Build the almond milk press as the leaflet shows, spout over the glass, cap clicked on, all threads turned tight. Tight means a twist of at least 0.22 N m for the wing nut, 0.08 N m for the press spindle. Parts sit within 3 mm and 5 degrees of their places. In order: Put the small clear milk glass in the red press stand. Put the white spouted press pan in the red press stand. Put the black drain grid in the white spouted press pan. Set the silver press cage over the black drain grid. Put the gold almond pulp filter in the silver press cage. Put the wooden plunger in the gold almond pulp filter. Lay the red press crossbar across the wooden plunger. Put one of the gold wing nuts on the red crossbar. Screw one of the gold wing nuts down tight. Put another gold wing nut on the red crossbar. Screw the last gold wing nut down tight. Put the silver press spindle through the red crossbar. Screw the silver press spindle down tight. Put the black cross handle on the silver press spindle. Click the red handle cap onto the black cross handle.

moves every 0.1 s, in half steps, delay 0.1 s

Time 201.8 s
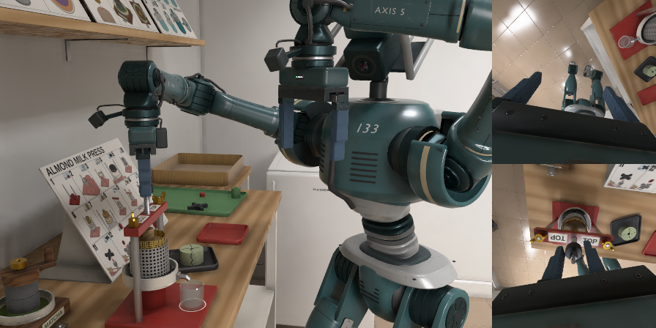C512 R452562470500600500472500596035e470520542 L526534432500600501447500585110e596492408

R500500500500440500500
R500500500500480500500
R500500500
R500500500500500500487
hold
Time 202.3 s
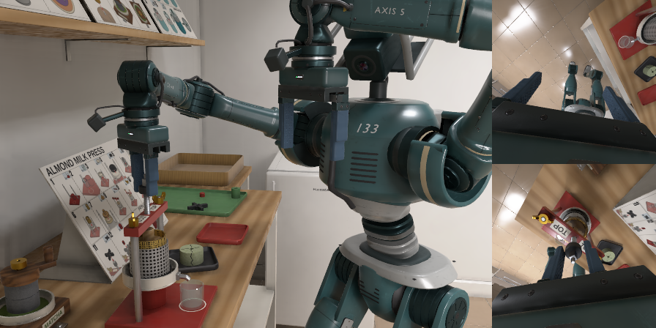C512 R452562470500600500431500572035e469521541 L526534432500600501447500585110e596492408

hold
hold
R499500502500508500500
R499500502500548500495
R499502502500588500500e502490504
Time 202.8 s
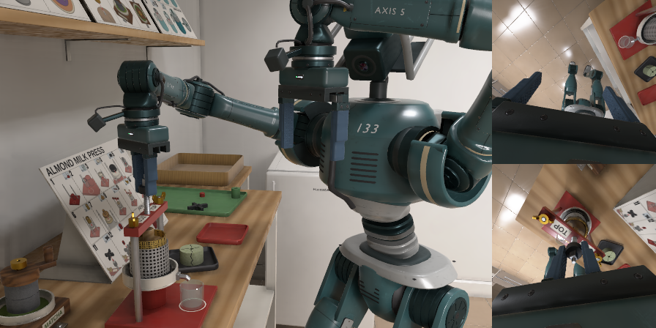C512 R452562470500600500433500574026e469521541 L526535432500600501447500585110e596492408

R499502502501606498500
R499502502501610498500
R499502502501608498500
R499502502501608498500e504486498
R499502502501610498500
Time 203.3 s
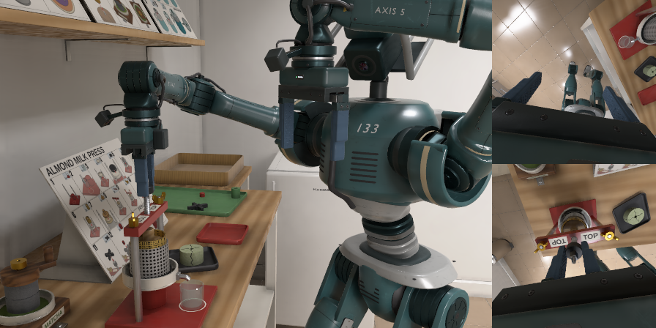C512 R452562470500600499521501598026e470519542 L526535432500600501447500585110e596492408

R499502502501608498500
R500502500501608498500
R500502500501610498500
R500500500503610497500
R498500499503608497500e508484497
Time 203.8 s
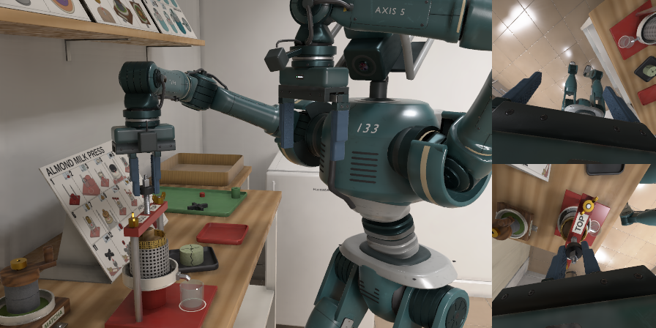C512 R452562470500600499595501531026e471516542 L526534432500600501447500585110e596492408

R498500499501608498500
R498500499501610498500
R498500499501608498500
R498500499501610498500
R497500500500610500500e510482498
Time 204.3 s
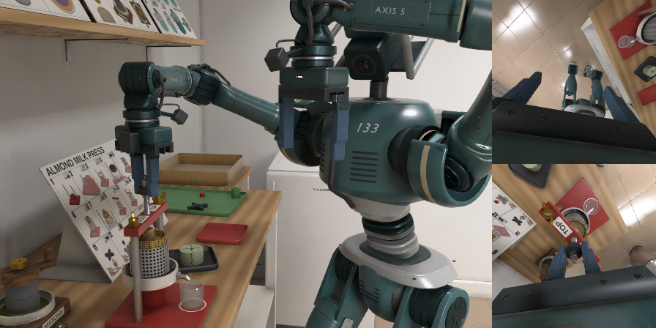C512 R452562470500600500575500434026e473513542 L526534432500600501447500585110e596491408

R497500500500608500500
R497500500501608498500
R497500500501608498500
R497500500501608498500
R497500500501610498500
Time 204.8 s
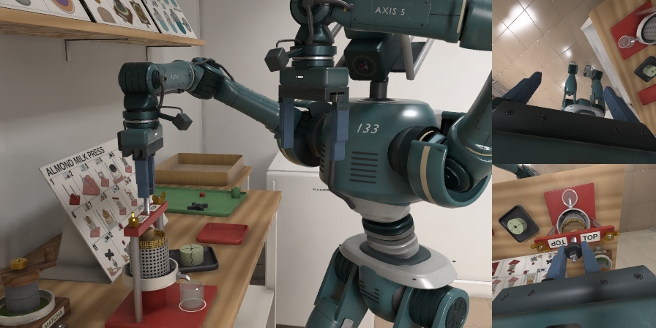C512 R452562470500600500480500402026e475509541 L526534432500600501447500585110e596492408

R497500500503610500500e515480495
R497500500503608500500
R497502500503608500500
R497500500501600498500
R499500502501564498500
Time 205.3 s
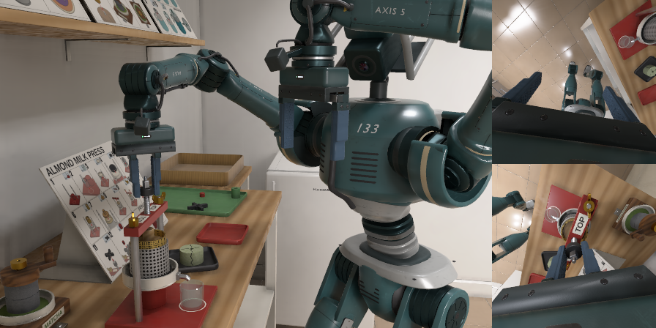C512 R452563470500600500405500467026e478504540 L526534432500600501447500585110e596492408

hold
hold
R499500502500500500500
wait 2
R499500502500498500510
R499500502500498500509
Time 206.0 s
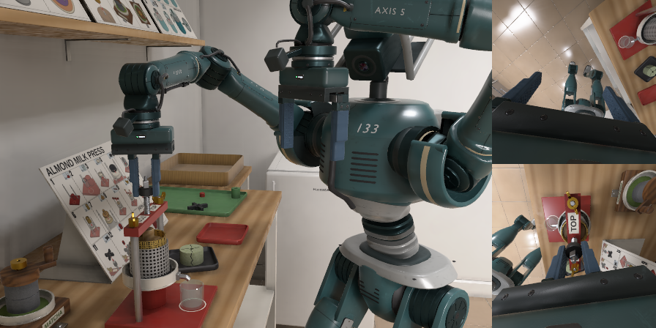C512 R452563470500600500400500496026e479503540 L526535432500600501447500585110e596492408

hold
hold
R501500498500498500500
R501500498500484500500
R501500498500464500500
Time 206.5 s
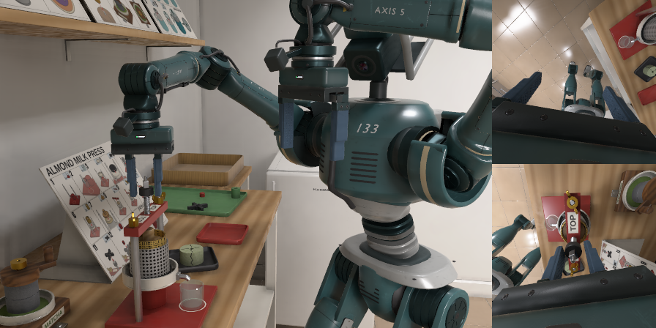C512 R451563470500600500400500495035e479503540 L526535432500600501447500585110e596492408

R500500500500434500500
R500500500500408500500
R500500500499396502500e492510503
R500500500499394502500
R500500500499396502500
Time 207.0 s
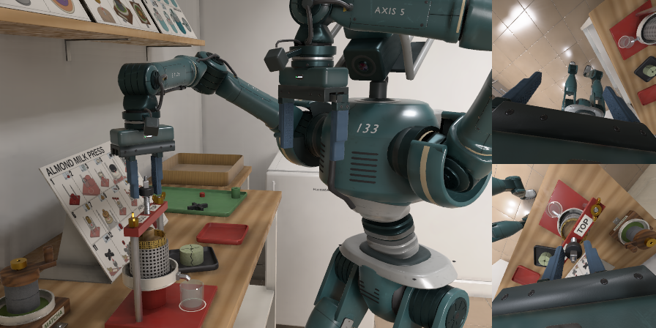C512 R452563470500600500426500433035e477506541 L526534432500600501447500585110e596492408

R499502502499396502500
R500500500499394502500
R500500500500394500500
R500500500500396500500
R500500500499396502500
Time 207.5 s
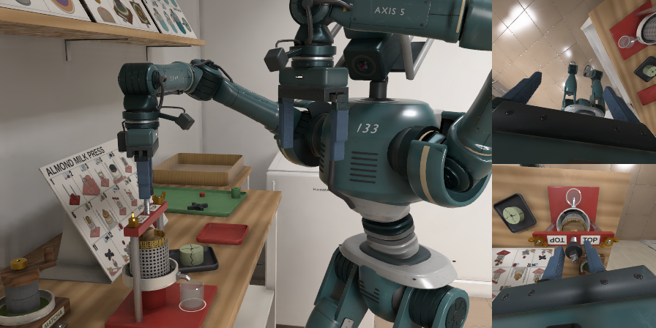C512 R452563470500600500518500402035e474510542 L526534432500600501447500585110e596492408

R500500500499396502500e496506502
R500500500499394502500
R500500500499392502500
R500500500499394502500
R500500500500396500500
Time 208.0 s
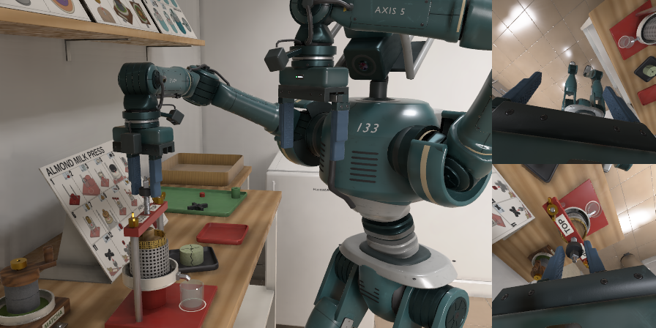C512 R452563470500600500593500464035e472514542 L526534432500600501447500585110e596491408

R500500500500396500500
R500500500499394502500
R499500502499394502500e499504502
R500500500499396502500
R501500498499396502500
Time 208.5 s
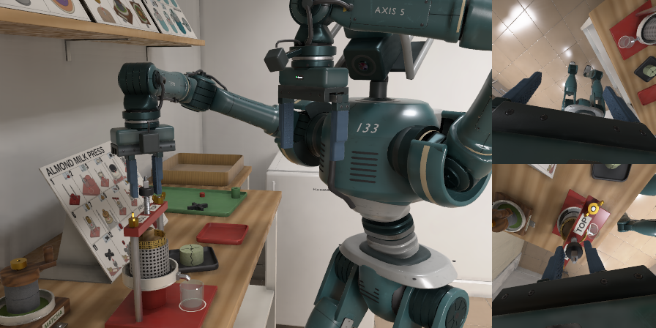C512 R452563470500600500580500560035e471517542 L526535432500600501447500585110e596492408

R500500500500394500500
R499500502500396500500
R500500500499394502500
R500502500499394502500
R500502500500394500500
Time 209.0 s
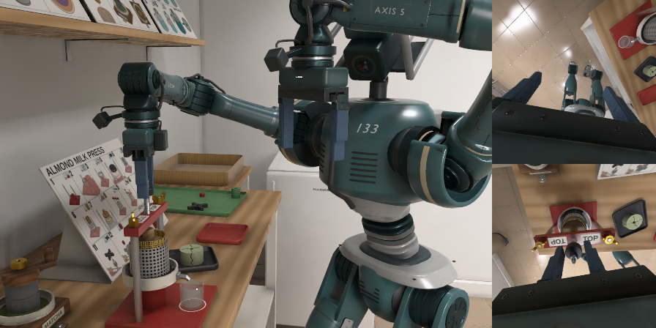C512 R452563470500600500492500600035e470520542 L526534432500600501447500585110e596492408

R500500500500402500500e500502497
R500500500499440502500
R500500500500480500500
R500500500500496500500
R501500498500500500487
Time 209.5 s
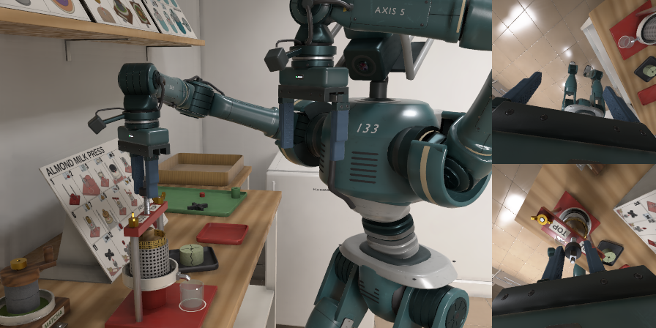C512 R452563470500600500431500573035e469521542 L526534432500600501447500585110e596492408

hold
hold
hold
R499500502500508500500
R499500502500546500494
